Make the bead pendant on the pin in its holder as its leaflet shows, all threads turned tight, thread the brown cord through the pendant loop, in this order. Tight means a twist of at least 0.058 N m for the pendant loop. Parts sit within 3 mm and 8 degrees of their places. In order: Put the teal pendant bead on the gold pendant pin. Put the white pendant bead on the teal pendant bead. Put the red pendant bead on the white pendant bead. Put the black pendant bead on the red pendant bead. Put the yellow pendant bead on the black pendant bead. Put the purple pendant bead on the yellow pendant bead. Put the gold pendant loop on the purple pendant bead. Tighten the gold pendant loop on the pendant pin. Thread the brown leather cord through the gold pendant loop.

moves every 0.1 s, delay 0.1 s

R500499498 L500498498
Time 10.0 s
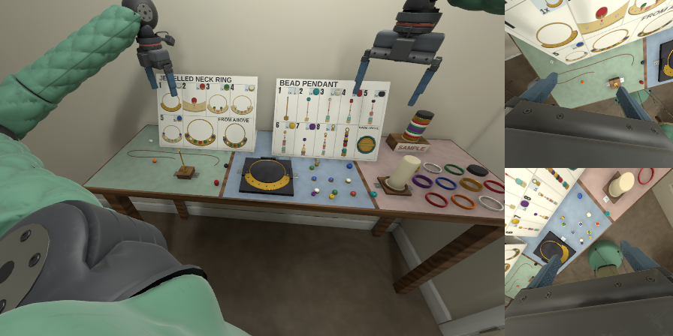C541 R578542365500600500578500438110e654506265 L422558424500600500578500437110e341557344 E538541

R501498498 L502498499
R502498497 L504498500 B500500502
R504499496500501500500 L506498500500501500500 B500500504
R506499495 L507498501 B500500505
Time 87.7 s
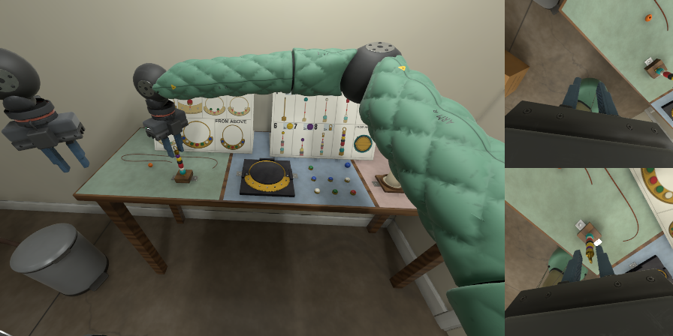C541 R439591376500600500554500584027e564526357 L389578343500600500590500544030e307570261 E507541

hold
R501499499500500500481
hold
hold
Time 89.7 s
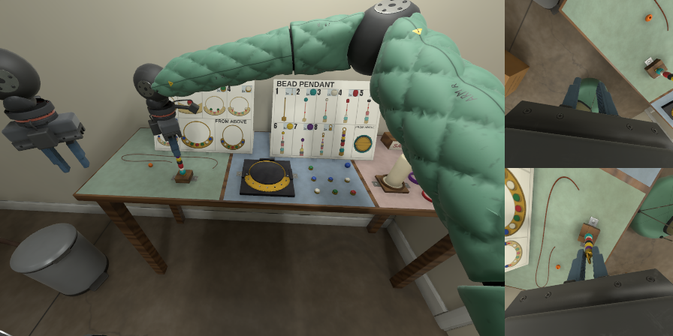C541 R439592376500600500543500410014e561510353 L389578343500600500590500544030e308570261 E507541

R501498499500552500500
R501498498501552500500
R501498498501553500500
R501498499500552500500e486485493
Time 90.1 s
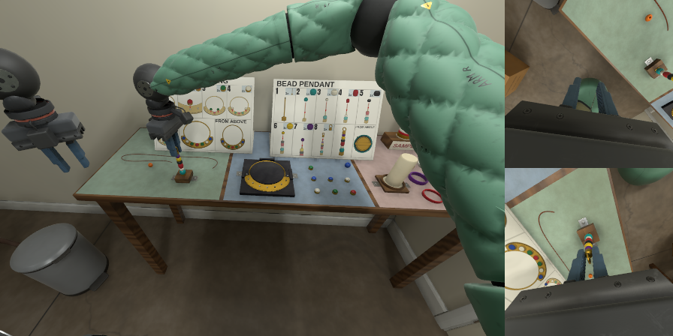C541 R439591376500600501467501406014e558501350 L389578343500600500590500544030e307570261 E507541

R501499499499551501500
R501499499500553501500
R501498499500553500500e482481489
R501498499500552500500
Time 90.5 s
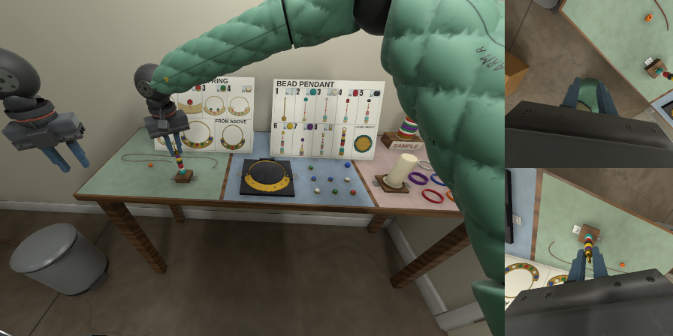C541 R439591376500600500410500457014e555493346 L389578343500600500590500544030e307570261 E507541

R501499499500552500500
R501498499500553500500
R501498498500551499500
R501499499500552499500
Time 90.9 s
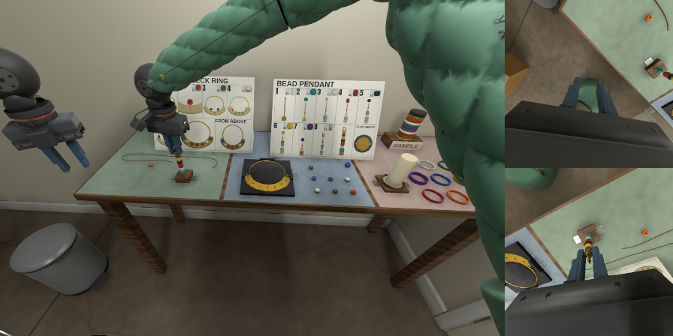C541 R439591376500600500406500534014e548482340 L389578343500600500590500544030e307569261 E507541

R501499499500552500500e473481483
R501499499500552500500
R501499499500548500500e480492490
R501498499500541500511e489501498
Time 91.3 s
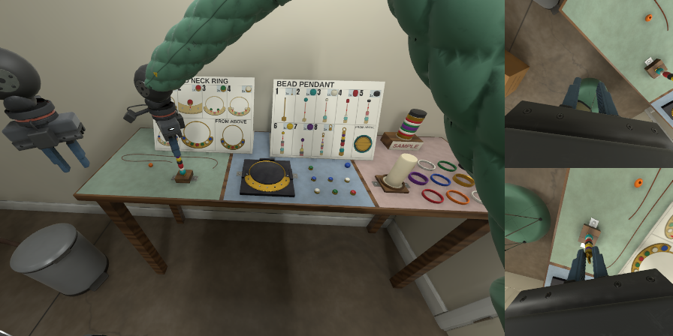C541 R439592376500600500457500590014e539472331 L389578344500600500590500544030e308570261 E507541

R502498499500526500500
R502499499500511500500
hold
R500498498
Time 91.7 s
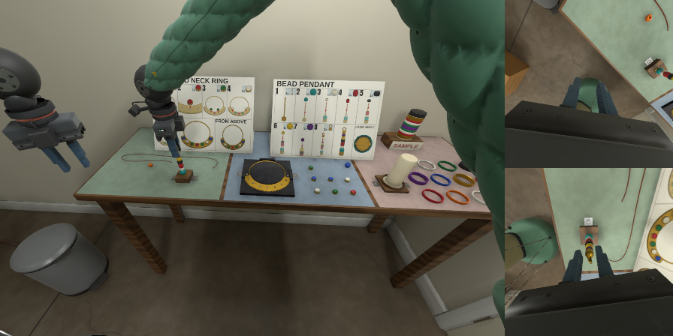C541 R439592376500600500487500599025e537469329 L389578344500600500590500544030e308569261 E507541

R500498499500491500500
R501498499500478500500
R501499499500464500500
R501498499500452500500
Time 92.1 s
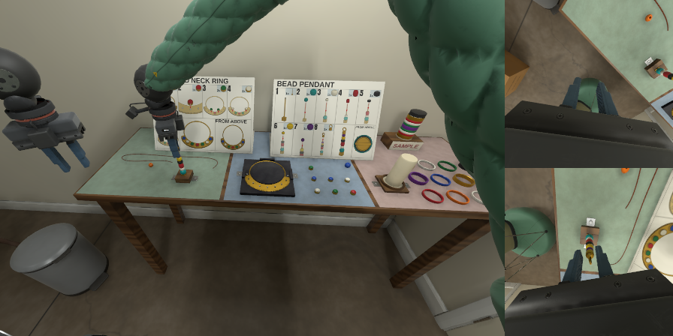C541 R439591376500600500465500594025e539471331 L389578344500600500590500544030e308569261 E507541

R501499499500447500500
R501499499501445500500
R501499498501445500500
R501498498500444499500
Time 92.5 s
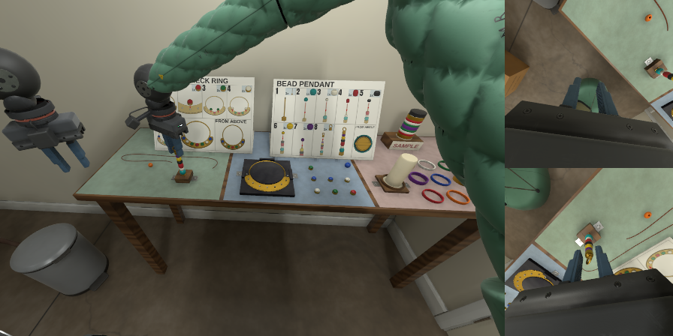C541 R439592376500600501408500540025e548481339 L389578343500600500590500544030e307569261 E507541

R501498499500446499500
R501499499500446500500
R501499499500444500500
R501499499500445500500e504528513
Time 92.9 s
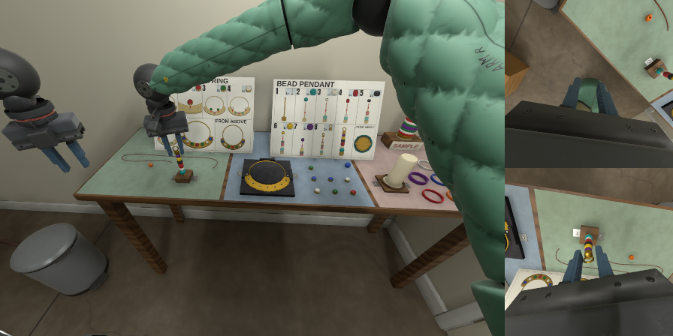C541 R439591376500600500408500461025e555493346 L389578343500600500590500544030e308570261 E507541

R500499499500445500500
R501498499500444500500
R501498499500444500500
R501499499500445500500e500522508
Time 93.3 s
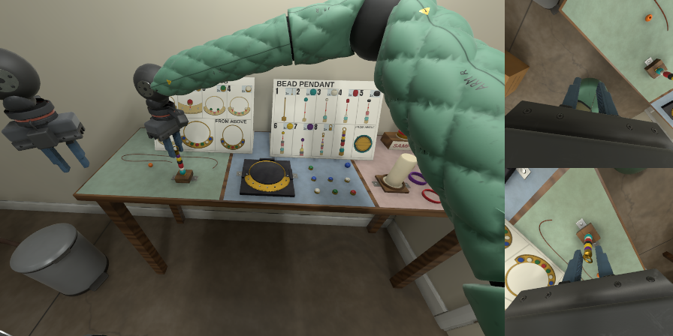C541 R439591376500600500467500406025e559503351 L389578343500600500590500544030e308570261 E507541

R501499498500445500500
R501498498500444500500
R500499499500444500500
R501499500500444500500
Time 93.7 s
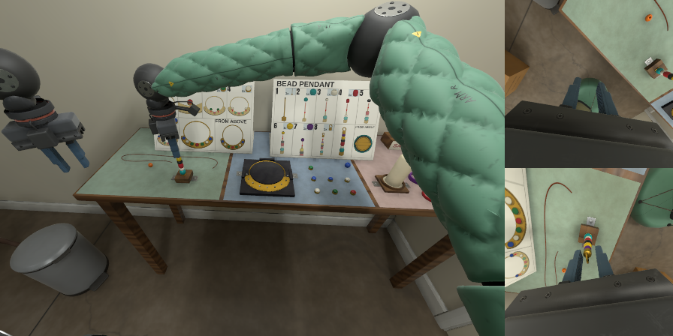C541 R439591376500600500547500412025e561511354 L389578343500600500590500544030e307570261 E507541

R501499499500445500500e497518505
R501499499500445500500
R500498499501446500500
R501498499501445499500
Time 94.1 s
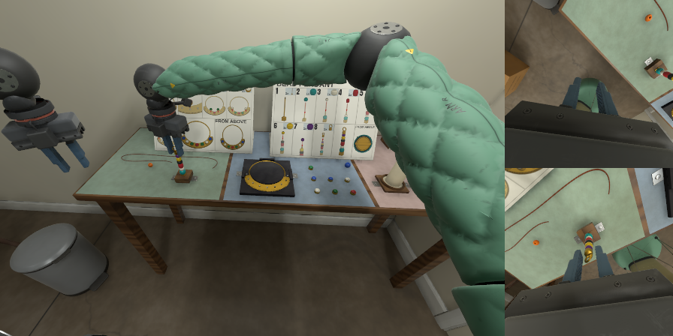C541 R439591376500600500597500476025e563518355 L389578343500600500590500544030e307570261 E507541

R501498499500445499500
R501498498500445500500e495517504
R501499499500445500500
R501499499500444500500
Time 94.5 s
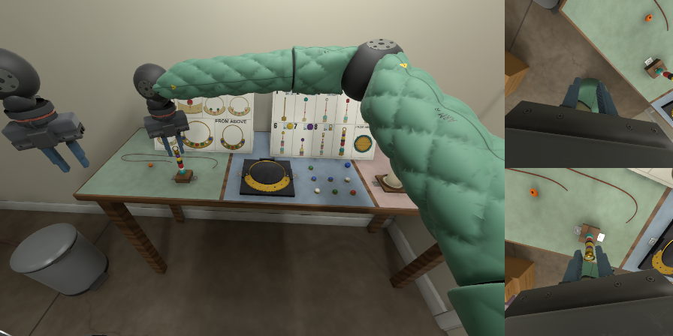C541 R439592376500600501584500554025e564525357 L389578343500600500590500544030e307570261 E507541

R501499499500449500500
R500499499500457500500e493510502
R500498498500472499500
R501498498500488500500
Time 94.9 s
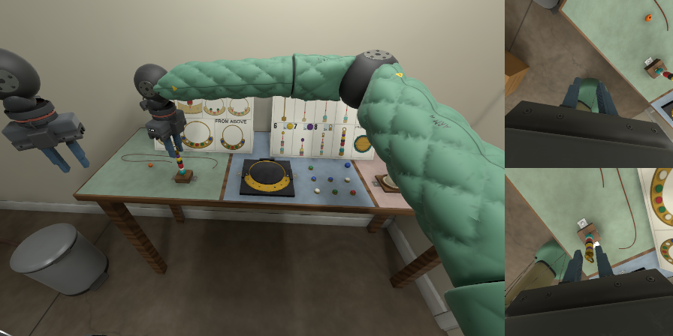C541 R439592376500600500530500595025e564529358 L389578343500600500590500544030e307570260 E507541

R501498499501498500500
hold
R501499499500500500483
R501499499
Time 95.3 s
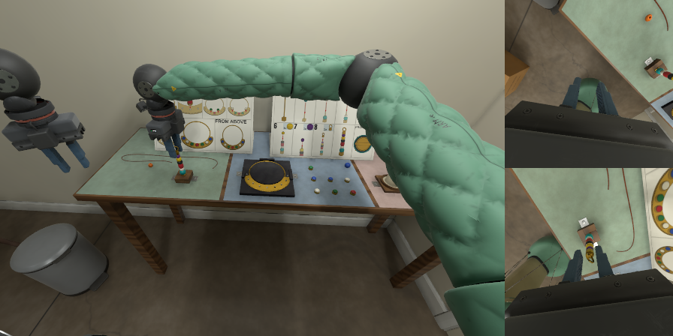C541 R439592376500600501525499597025e564529358 L389578343500600500590500544030e307570261 E507541

hold
hold
hold
R501498498500509500500
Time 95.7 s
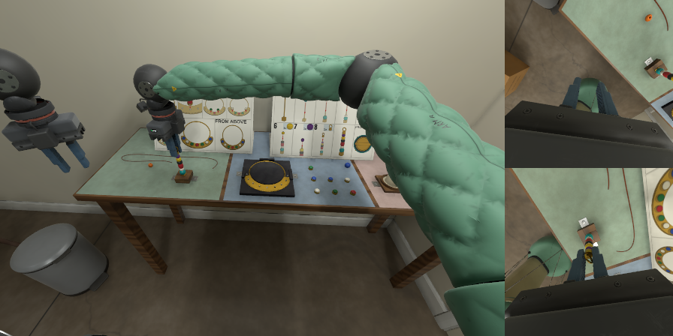C541 R439592376500600500525500597014e564529358 L389578343500600500590500544030e307570260 E507541

R501498498500522500500
R501498499500536500500
R501498499500547501500
R501498499500554501500e495491498
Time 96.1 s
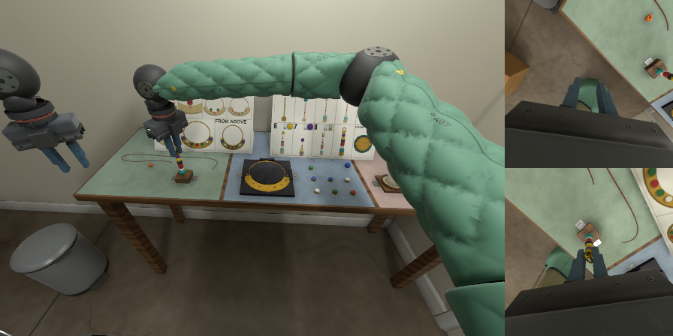C541 R439592376500600501560499580014e564528358 L389578343500600500590500544030e307570260 E507541

R501498499500556500500
R501498499500555500500
R501498499500555500500
R501498499500554500500
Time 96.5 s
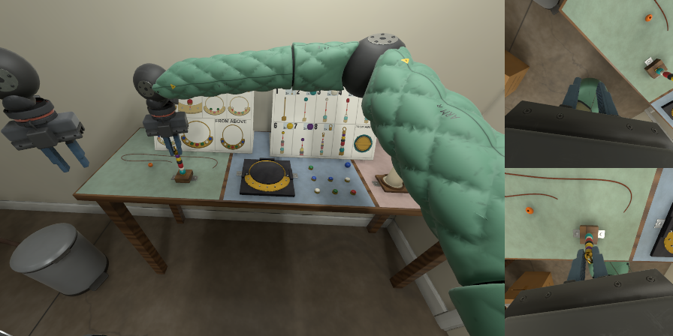C541 R439591376500600500598500519014e563522356 L389578343500600500590500544030e307570261 E507541

R501498499500555500500e492488497
R501498499500556500500
R501498499500556500500
R501498499501556500500
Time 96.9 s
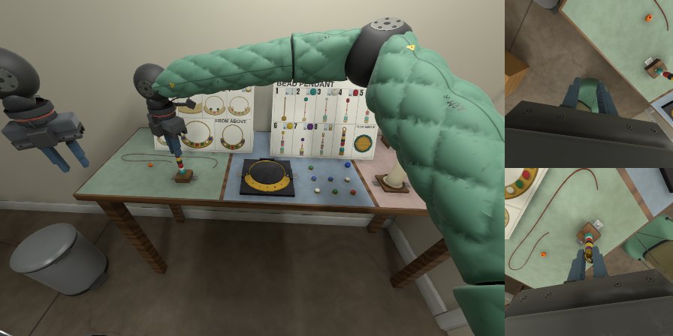C541 R439592376500600500574500433014e562516355 L389578343500600500590500544030e307570261 E507541

R501498498500555500500e490486496
R502498498500556500500
R501498499500555500500
R501498499500555500500
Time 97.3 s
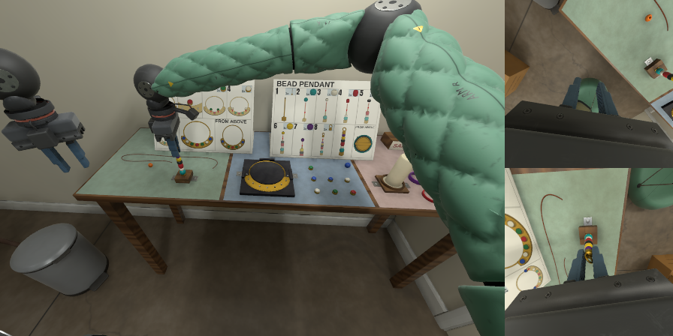C541 R439592376500600500512500401014e561509353 L389578343500600500590500544030e307570261 E507541

R501498499500555500500e487483493
R501498498501554500500
R501498498501556500500
R501498499500555500500
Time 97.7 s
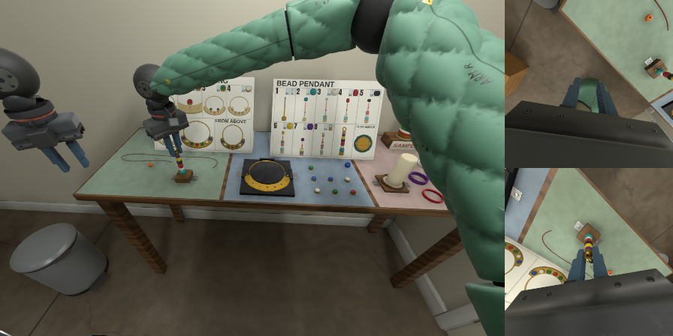C541 R439592376500600501428501431014e557500349 L389578343500600500590500544030e307570261 E507541

R501498500500556501500e484482491
R501498499500555500500
R501498499500555500500
R501498499500555500500
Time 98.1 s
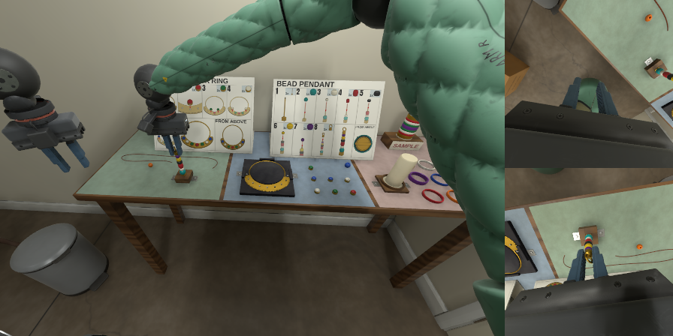C541 R439592376500600500400500508014e553490345 L389578343500600500590500544030e307570261 E507541

R501498499500554500500
R501498499500555500500e474478484
R501498499500555500500
R501498499500550500500
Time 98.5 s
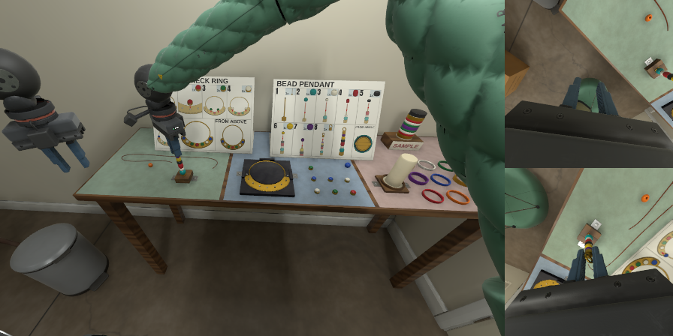C541 R439592376500600500437500578014e546479338 L389578343500600500590500544030e307570261 E507541

R501498499500543499511
R502498499500528499500
R501498499500512500500
hold
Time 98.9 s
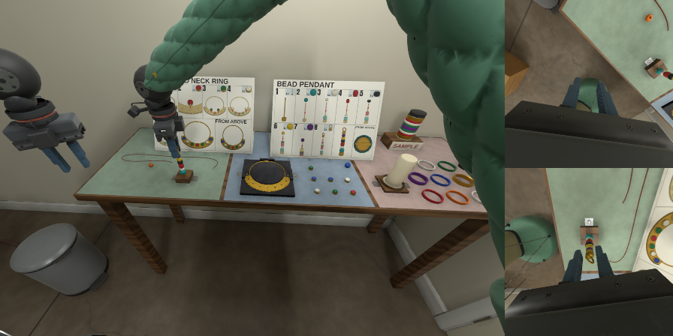C541 R439592376500600500486500599025e538471331 L389578344500600500590500544030e308569261 E507541

hold
R501498498500491500500
R501498498500478500500
R501499499500464500500
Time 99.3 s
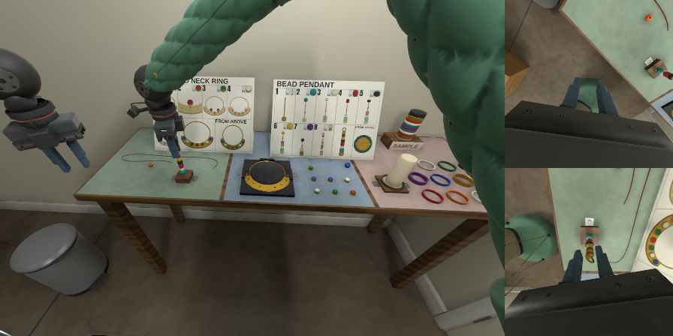C541 R439592376500600500477500597025e539472331 L389578344500600500590500544030e308569261 E507541

R501499499500452500500
R501499499500447500500
R501498499501444500500
R501498499501444500500
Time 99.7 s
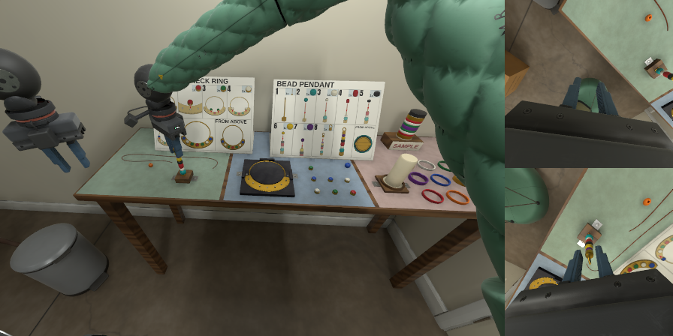C541 R439592376500600500419500558025e547480338 L389578344500600500590500544030e307569261 E507541

R501498499500445500500
R501499499500445500500
R501499499500444500500
R501499499500445500500e504528513
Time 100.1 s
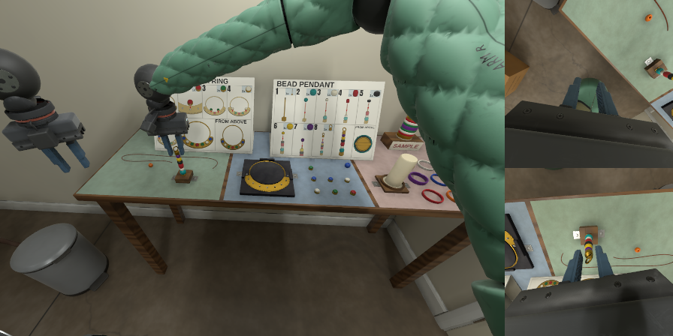C541 R439592376500600500402500479025e554492346 L389578343500600500590500544030e308570261 E507541

R500499498500444500500
R501498499500444500500
R501498499500446500500
R501499499500446500500
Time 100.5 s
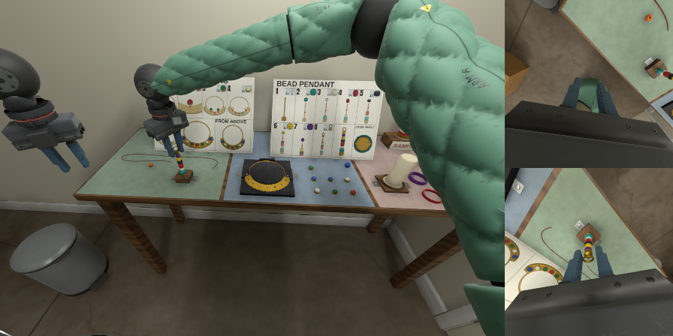C541 R439592376500600500449500414025e559502350 L389578343500600500590500544030e308570261 E507541

R501499498500444500500e499523508
R501499499501444500500
R500498499501445500500
R501498499500446500500
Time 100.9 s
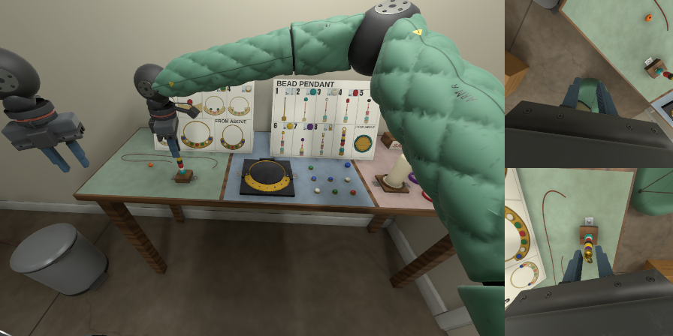C541 R439592376500600501530501405025e561510353 L389578343500600500590500544030e307570261 E507541

R501499499500444499500e497521506
R501499499500450499500
R500499499500457500500
R501498499500473500500
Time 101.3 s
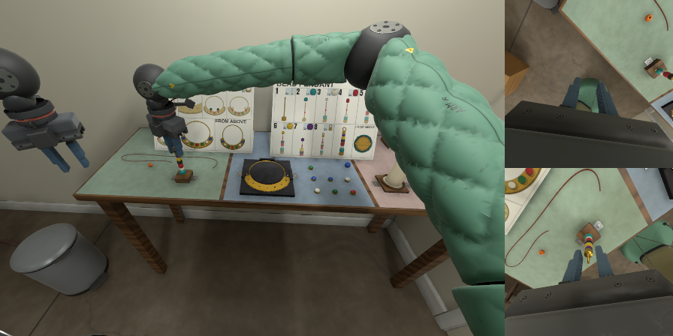C541 R439592376500600501588500453025e562518355 L389578343500600500590500544030e307570261 E507541

R501498499500488500500
hold
hold
R501499499500500500483
hold
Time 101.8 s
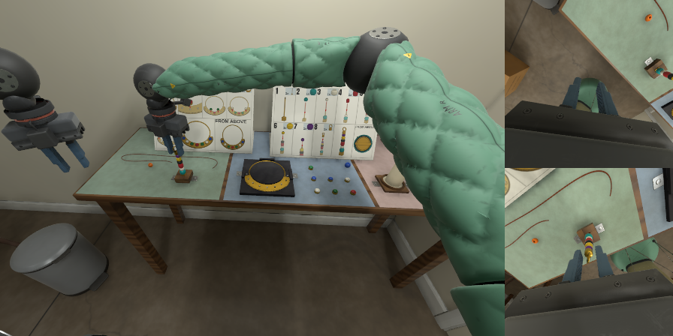C541 R439591376500600500595500469025e563520356 L389578343500600500590500544030e307570261 E507541

hold
hold
R501498499500504500500
R501498499500516500500
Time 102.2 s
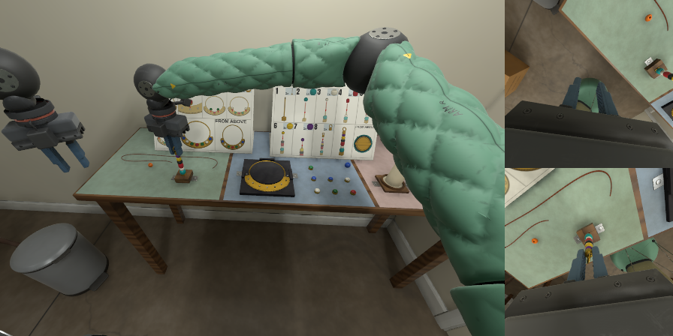C541 R439592376500600500595500469014e563520356 L389578343500600500590500544030e307570261 E507541

R501498498500529500500e493492498
R501498498501542500500
R501498498501552500500
R501498499500554500500
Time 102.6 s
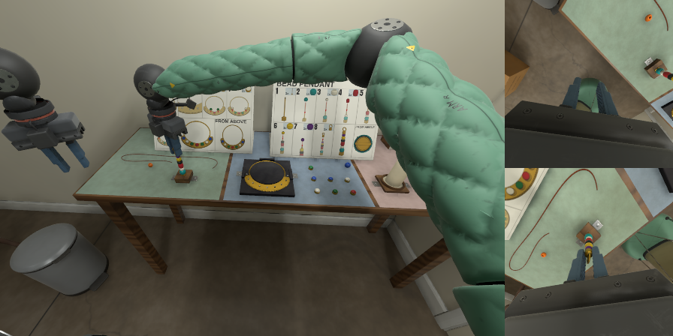C541 R439592376500600500575500434014e562516355 L389578343500600500590500544030e307570260 E507541

R501498500500555500500
R501498499500557500500e490486495
R501498499500555501500
R501498499501554500500
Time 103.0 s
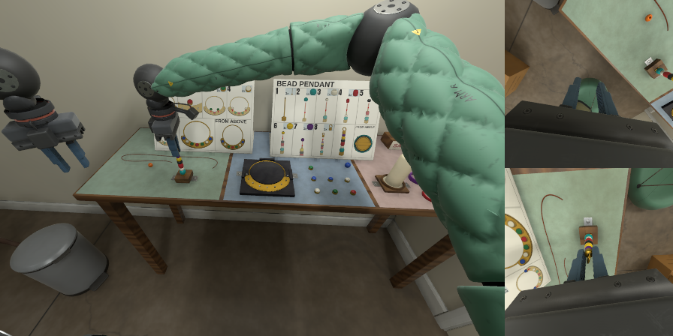C541 R439592376500600500501500400014e560509353 L389578343500600500590500544030e307570261 E507541

R501498499500556500500e487481493
R501498499500556500500
R501498498501555500500
R501498499501555500500
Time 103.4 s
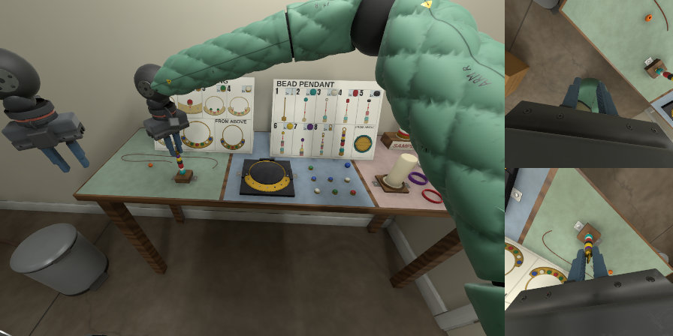C541 R439592376500600500435500424014e557500349 L389578343500600500590500544030e307570261 E507541

R501498499500556500500
R501498499500555500500
R501498499500556500500e480480488
R501498499500556500500
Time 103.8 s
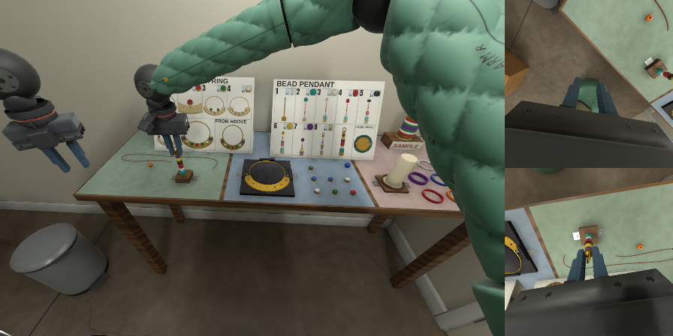C541 R439592376500600500400500507014e553490345 L389578343500600500590500544030e307570261 E507541

R501498499501555500500
R501498499500555500500
R501498499500553500500
R501498499500547500500
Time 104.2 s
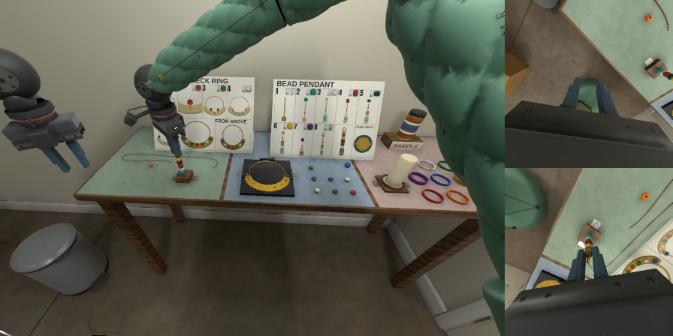C541 R439592376500600500439500579014e546479338 L389578343500600500590500544030e308570261 E507541

R501498499500537500511
R501498499500520500500
hold
R502499499
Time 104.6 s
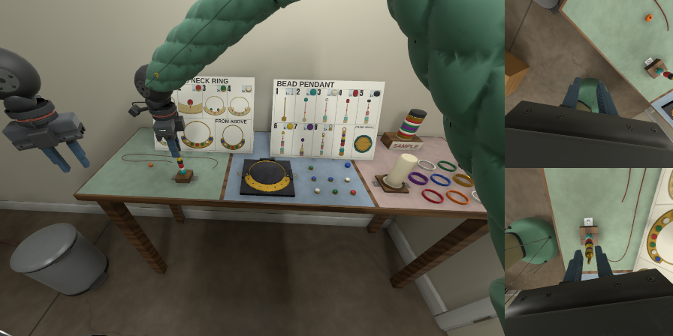C541 R439592377500600500488500599025e540472332 L389578344500600500590500544030e308569261 E507541

R502499499500496500500
R501499499500484500500
R500498499500471500500
R501498499500458500500
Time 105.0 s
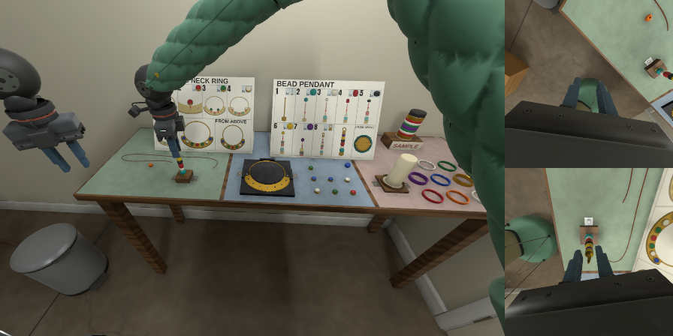C541 R439592377500600500479500598025e541473333 L389578344500600500590500544030e308569261 E507541

R501499499500448500500
R501499499500445500500
R501499498501444500500
R501498498501445500500e509529517
